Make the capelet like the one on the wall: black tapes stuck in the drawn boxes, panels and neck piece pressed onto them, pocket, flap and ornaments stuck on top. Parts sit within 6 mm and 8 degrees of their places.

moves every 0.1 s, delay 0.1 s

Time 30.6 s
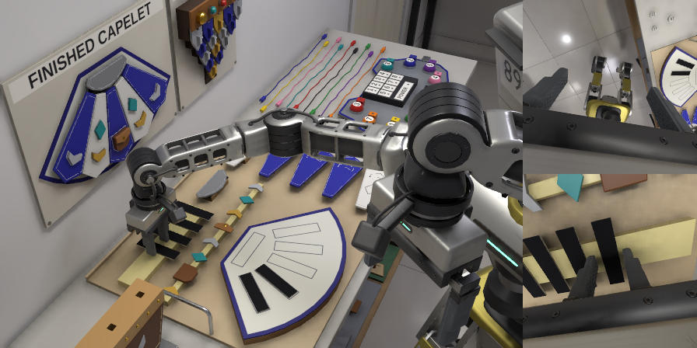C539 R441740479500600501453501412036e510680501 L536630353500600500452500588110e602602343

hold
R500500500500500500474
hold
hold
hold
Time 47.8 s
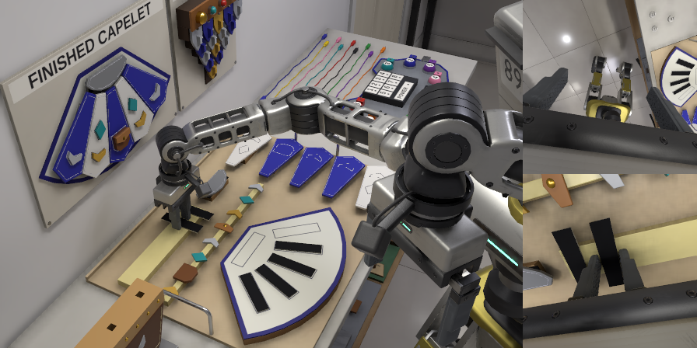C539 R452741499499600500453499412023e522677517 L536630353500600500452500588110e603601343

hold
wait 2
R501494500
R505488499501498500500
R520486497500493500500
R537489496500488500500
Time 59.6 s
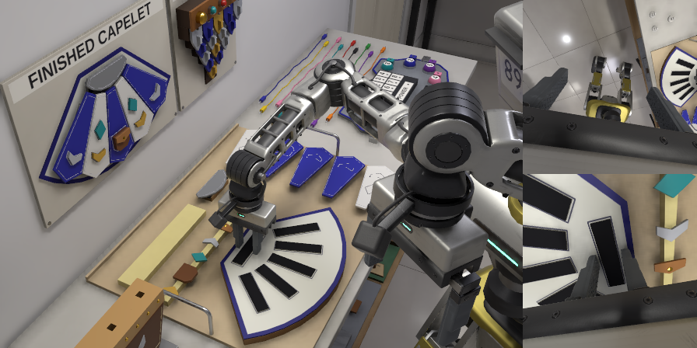C539 R490739478500600501412500547031e537667529 L536630353500600500452500588110e603601343

R500496500
hold
R500500500
R500500500500500500468
hold
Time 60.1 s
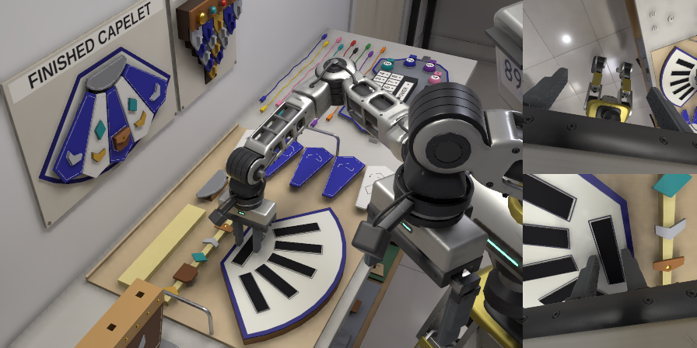C539 R490738478500600500412500547031e537667529 L536630353500600500452500588110e603601343

hold
hold
hold
R500502500
R500504500
R500504500
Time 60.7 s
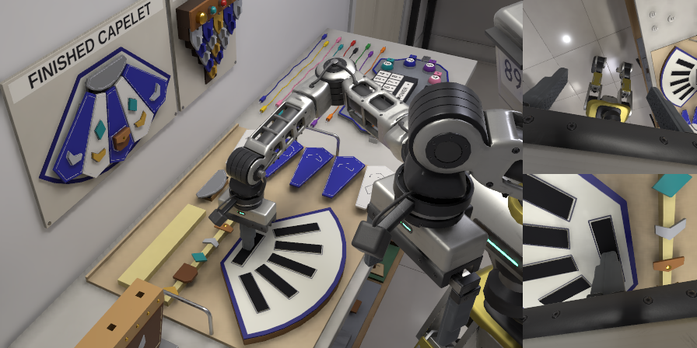C539 R490738478500600500412500547000e537667529 L536630353500600500452500588110e603601343

R500503500
R500500500
R501497501
R502497504
R503498506
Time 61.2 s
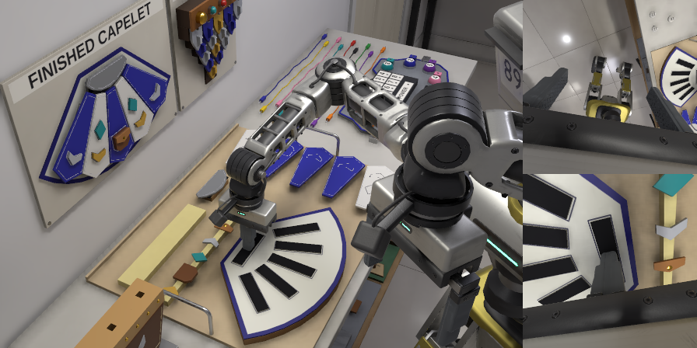C539 R490738478500600500412500547000e538666530 L536630353500600500452500588110e603601343

R503501504
R501504502
R500504500
R500504500
hold
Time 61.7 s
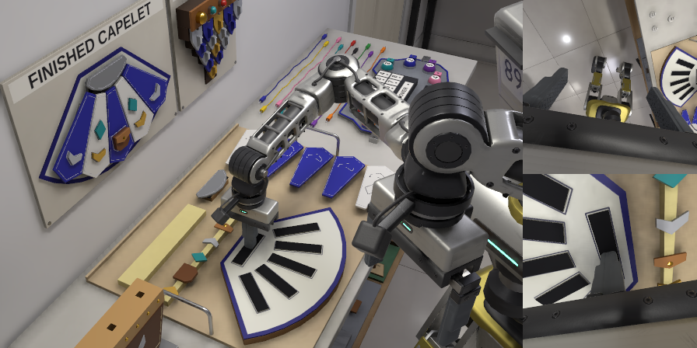C539 R491739480500600500412500547000e539665530 L536630353500600500452500588110e603601343

R500503500500500500500
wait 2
R499497500
R496491500500499500500
R481487502500497500500
R465487505500494500540
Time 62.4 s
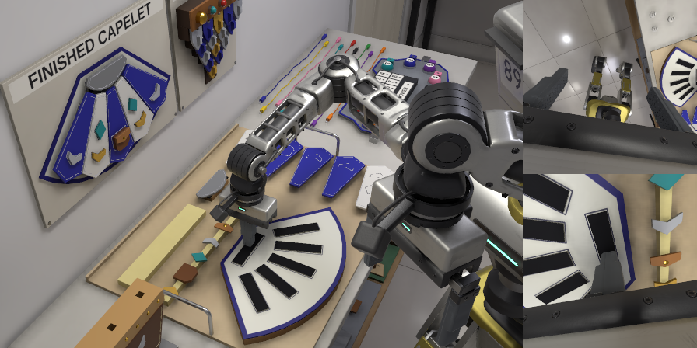C539 R487736480500600500411500546000e538666529 L536630353500600500452500588110e603601343

R452492507500492500540
R445497509500490500539
R443499509500490500500e469516476
R443500509500490501500
R448499508501491501500
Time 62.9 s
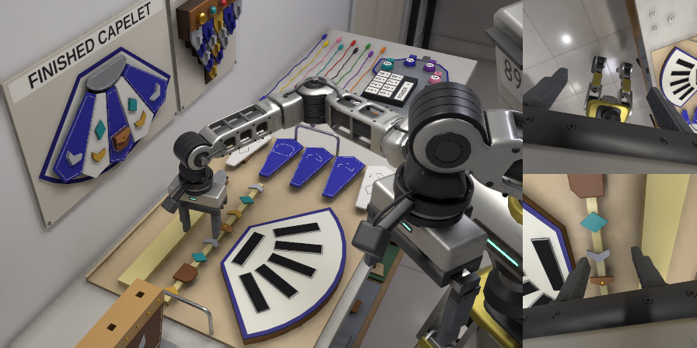C539 R459733485500600499404501529057e523675518 L536630353500600500452500588110e603601343

R456500507501492501500
R468500505500494501500
R480500503500496501500
R490500502
hold
